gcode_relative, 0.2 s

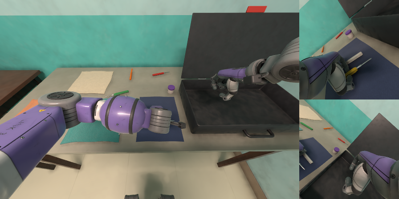R 463 -275 183, 1 -5 -100, 98 17 0, 15, tips 17 26 106, 17 68 108, 6 44 74, -10 40 66. L 437 -41 0, 0 3 -100, -100 1 0, 5, tips 18 -32 107, 19 -60 108, 6 -45 64, -10 -43 57. Base. Head 0 49. Camera 176 0 472, 66 0 -75, 0 -100 0

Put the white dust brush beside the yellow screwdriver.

T1 G91 G1 X0.0 Y0.0 Z0.0 A0.0 B0.0 C0.0 S15.1
T2 G91 G1 X0.0 Y0.0 Z0.0 A0.0 B0.0 C0.0 S8.2
T2 M100 (thumb) 0.0 2.2 0.3
T2 M100 (index) -0.1 -2.5 -0.1
